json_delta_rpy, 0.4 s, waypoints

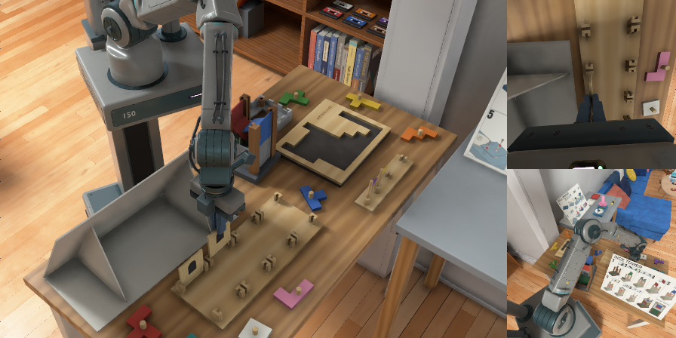R 638 -15 109, 1 -1 -100, 91 41 1, 4. Base. Camera 1383 -311 1079, -63 32 -71, 44 90 1

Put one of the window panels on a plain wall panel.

{"arm": {"position": {"x": -10.1, "y": 16.2, "z": 94.4}, "rotation": {"roll": 0.0, "pitch": -0.1, "yaw": 5.7}, "grip": 0.00}, "base": {"forward": 0.0, "left": 0.1, "turn_left": 0.0}}
